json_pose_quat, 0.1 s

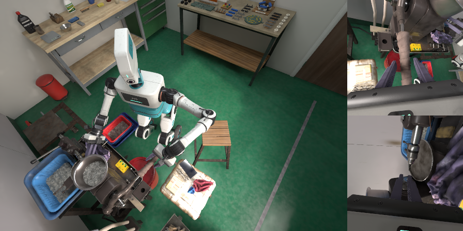R 620 -130 239, 92 -2 -40, -40 14 -91, 14. L 508 265 240, 27 -58 -77, -30 -81 51, 55. Base. Camera 673 532 1175, -47 -22 -85, -32 95 -7
{"right": {"position": [0.620, -0.130, 0.239], "rotation": [0.408, -0.544, 0.636, -0.363], "gripper": 0.014}, "left": {"position": [0.508, 0.265, 0.240], "rotation": [0.292, 0.934, -0.106, 0.175], "gripper": 0.055}, "base": [0.000, 0.000, 0.000]}

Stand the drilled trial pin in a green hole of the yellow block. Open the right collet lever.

{"right": {"position": [0.630, -0.127, 0.224], "rotation": [0.409, -0.545, 0.636, -0.363]}, "left": {"position": [0.512, 0.256, 0.230], "rotation": [0.293, 0.932, -0.121, 0.177]}}
